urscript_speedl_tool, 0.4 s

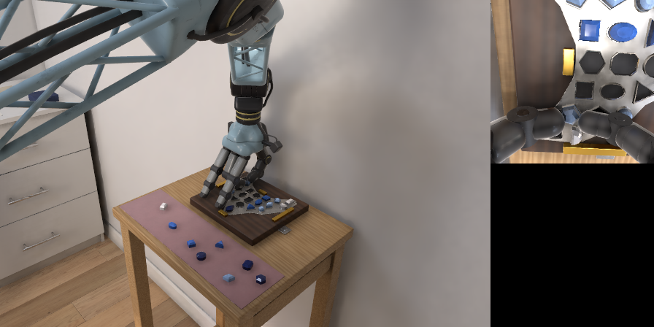R 20 539 883, 0 100 0, -71 0 -70, 12, tips 0 -19 158, 30 116 165, 0 16 161, -30 114 166. Camera 1449, 2 48 88, 100 -3 0

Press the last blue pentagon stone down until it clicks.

speedl(in_tool([-0.003, -0.001, -0.009, 0.00, 0.00, 0.00]), a=5)
rq_move(239)
set_thumb([0.000, 0.008, 0.000])
set_index([0.000, 0.019, -0.018])
set_middle([0.000, -0.005, -0.002])
set_ring([0.000, 0.027, -0.023])
